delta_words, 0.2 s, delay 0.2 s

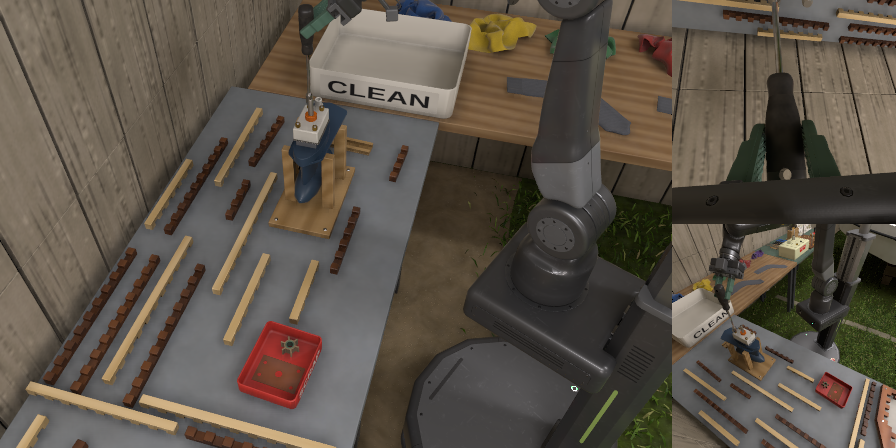R -53 666 1129, -75 67 0, -1 -1 -100, 31. Base. Camera 1115, 0 74 67, 100 0 0

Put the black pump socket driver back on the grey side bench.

R left 17 up 43 near 7 ccw 6 tipright 7 close 31 B500500500
